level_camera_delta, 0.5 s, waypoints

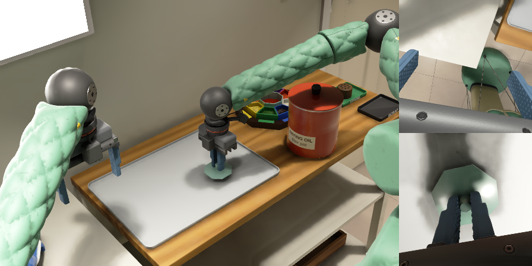R 9 938 1193, 0 100 0, 66 0 -75, 14. L -249 663 800, 0 100 0, 75 0 66, 110. Camera 982, -3 57 82, 100 5 0

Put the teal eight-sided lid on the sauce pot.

R533445559500501499495 L500500500500500500500
